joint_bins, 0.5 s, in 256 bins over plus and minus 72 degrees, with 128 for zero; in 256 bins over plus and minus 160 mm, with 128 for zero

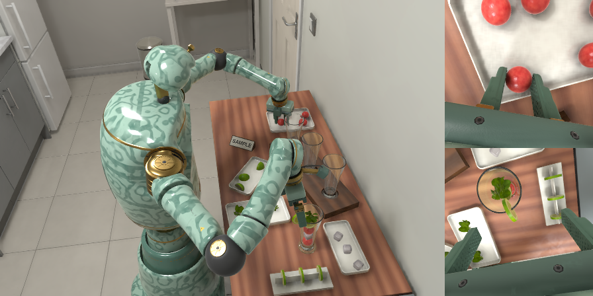R joints 91 67 -61 121 138 -130 -81, 441 -316 238, 18 1 -98, 0 -100 -1, 110. L joints 95 54 -102 91 103 -90 -53, 541 364 38, 10 15 -98, 86 -51 1, 33. Torso joints 286. Base. Camera 228 -1043 1083, 2 77 -64, 99 -9 -8

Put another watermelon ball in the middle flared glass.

128 128 128 128 128 128 128 255 145 123 134 127 149 105 124 72 128 128 128 128
